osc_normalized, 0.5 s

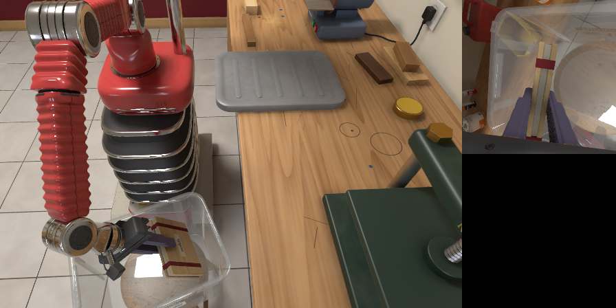R 655 147 697, -22 53 -82, 30 -76 -57, 23. Camera 968 302 1470, -63 3 -78, 5 100 1

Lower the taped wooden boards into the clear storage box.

[-0.076, 0.162, -0.669, 0.000, 0.000, 0.000, 0.98]
